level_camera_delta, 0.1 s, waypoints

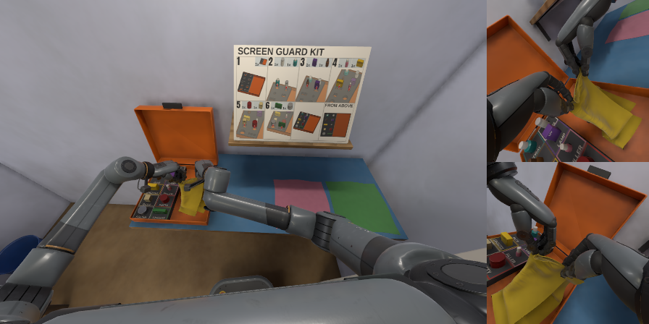R -188 577 395, -32 94 10, -30 -20 93, 0, tips 17 40 125, 24 54 126, 6 51 126, -13 47 121. L -280 591 389, 13 99 4, -62 11 -77, 0, tips 19 -49 122, 25 -64 123, 6 -48 125, -13 -51 121. Base. Head -5 50. Camera 718, 0 77 64, 100 0 0

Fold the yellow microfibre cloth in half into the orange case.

R500519517500500500501t501514496i499492497m500493497r499501500 L500516515494500499500t500484493i500507499m500507496r500500500 B500500500 E501500
